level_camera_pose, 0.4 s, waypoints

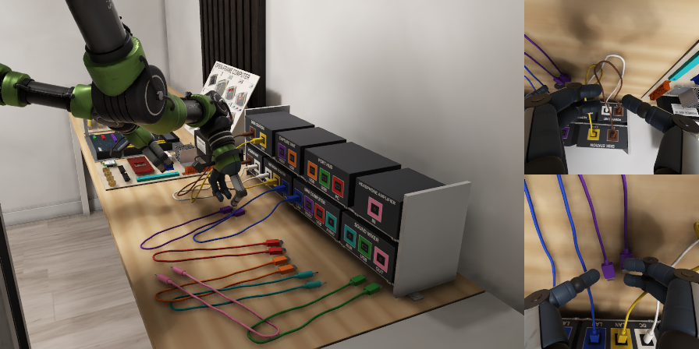R -82 490 1084, 5 100 3, -56 0 83, 29, tips 0 -24 130, 12 23 131, -12 22 131. L -252 425 1179, 52 82 24, -42 0 91, 25, tips 0 21 129, 12 -21 131, -12 -20 130. Base. Camera 1305, 0 36 93, 100 0 0
R480622521505600503444500583029t500500500i500500500m500500500 L437606545552582524458500591025t500500500i500500500m500500500 B500500500

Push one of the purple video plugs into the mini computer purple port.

R477627526505600505443499582029m500499500 Li500501500m500499500
